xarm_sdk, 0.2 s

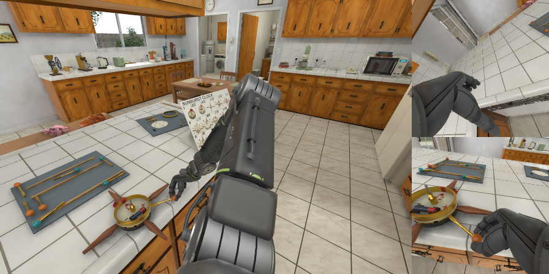R 295 -521 31, 17 50 -85, 79 -59 -19, 15, tips 13 24 104, 20 50 105, 5 52 105, -8 33 50, -17 32 46. L 471 199 343, 0 0 -100, -100 0 0, 81, tips 13 10 103, 18 -89 104, 3 -90 105, -11 -90 102, -24 -88 86. Base. Head -77 30. Camera 71 -90 572, 19 -84 -50, -98 -22 0
right.set_servo_cartesian([295.1, -520.6, 31.0, -167.5, -29.7, 46.9])
right.set_gripper_position(156)
right.move_thumb(12.5, 23.8, 104.3)
right.move_index(20.2, 50.4, 105.1)
right.move_middle(4.8, 51.9, 105.2)
right.move_ring(-8.0, 33.5, 49.6)
right.move_little(-17.1, 31.9, 45.5)
left.set_servo_cartesian([471.0, 199.0, 343.4, 179.9, 0.0, -89.9])
left.set_gripper_position(850)
left.move_thumb(12.7, 10.4, 103.3)
left.move_index(17.7, -89.0, 104.3)
left.move_middle(3.3, -89.5, 105.2)
left.move_ring(-10.5, -90.1, 102.1)
left.move_little(-23.6, -87.9, 85.7)
base.move(0.0, 0.0, 0.0)
head.move(-77.2, 29.9)

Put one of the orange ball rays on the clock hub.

right.set_servo_cartesian([301.0, -515.3, 31.0, -167.5, -29.9, 46.9])
right.set_gripper_position(4)
right.move_thumb(14.1, 36.8, 100.5)
right.move_index(19.1, 44.8, 103.2)
right.move_middle(5.3, 45.4, 103.0)
right.move_ring(-8.2, 33.7, 49.8)
right.move_little(-16.6, 31.8, 45.5)
left.set_servo_cartesian([471.3, 199.2, 343.2, 179.9, 0.0, -89.9])
head.move(-77.1, 29.9)
